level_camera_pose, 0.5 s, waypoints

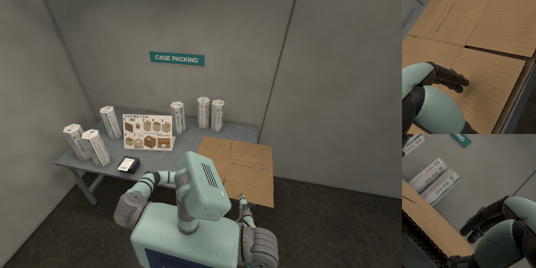R 254 1117 667, 0 67 74, 0 -74 67, 28, tips 13 19 104, 18 60 106, 3 59 105. L 56 1117 753, -1 100 -7, -60 -6 -80, 81, tips 13 10 103, 18 -89 104, 4 -90 105. Base. Camera 1157, 0 64 77, 100 0 0
R564779417500567574500426567028t500500500i500500500m500500500 L514779438499600493440494420081t500500500i500500500m500500500 B500500500

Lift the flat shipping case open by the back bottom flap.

R565783421500567574500426567028i500500499m500500501 L514783438499600493440494420081 B500499500
